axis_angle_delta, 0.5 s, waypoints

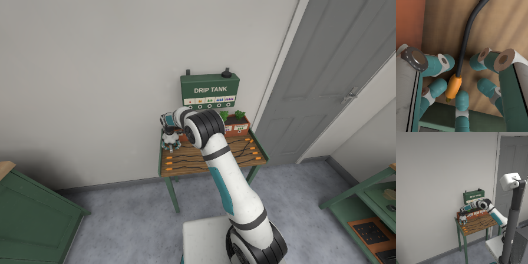R 650 273 18, 5 3 -100, -79 62 -2, 40, tips 0 -28 147, 27 -9 147, 17 23 147, -16 23 147, -27 -8 147. Base. Camera 25 177 732, 72 -10 -68, -14 -99 0

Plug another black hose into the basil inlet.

position: -0.3 0.0 -0.7; gripper: 2.3; thumb: 0.0 0.9 0.0; index: -0.9 0.3 0.0; middle: -0.5 -0.7 0.0; ring: 0.5 -0.7 0.0; little: 0.3 0.0 -0.1
base: 0.0 0.0 0.0
